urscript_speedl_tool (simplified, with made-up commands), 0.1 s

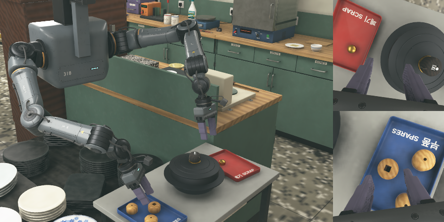R -59 854 1243, 49 87 -9, -18 0 -98, 55. L 183 730 1503, 17 96 -21, -63 -6 -78, 55. Base. Camera 921, 1 39 92, 100 -1 0

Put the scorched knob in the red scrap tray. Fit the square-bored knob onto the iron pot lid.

right: speedl(in_tool([0.000, 0.000, 0.000, 0.00, 0.00, 0.00]), a=5)
right: rq_move(105)
left: speedl(in_tool([-0.010, 0.218, 0.010, -0.02, 0.24, 0.56]), a=5)
left: rq_move(105)
set_base([0.000, 0.000, 0.00])
